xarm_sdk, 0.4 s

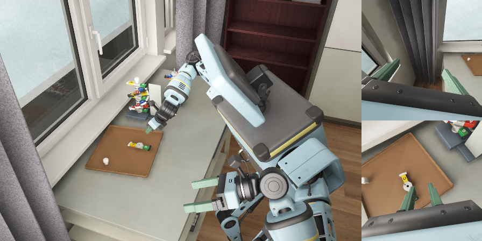R 371 -507 100, 32 -46 -83, -82 -57 0, 32. L 467 247 474, 84 -42 -33, -52 -78 -34, 110. Base. Camera 699 741 1140, -29 -74 -61, -93 37 0
right.set_servo_cartesian([370.6, -507.3, 99.9, 180.0, -34.2, -54.9])
right.set_gripper_position(246)
left.set_servo_cartesian([466.9, 247.5, 474.1, -134.2, -61.5, -76.0])
left.set_gripper_position(850)
base.move(0.0, 0.0, 0.0)

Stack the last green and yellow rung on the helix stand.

right.set_servo_cartesian([405.5, -480.5, 64.3, 180.0, -34.8, -41.0])
left.set_servo_cartesian([466.8, 247.5, 474.1, -134.1, -61.5, -76.0])
base.move(0.0, -0.1, 0.0)
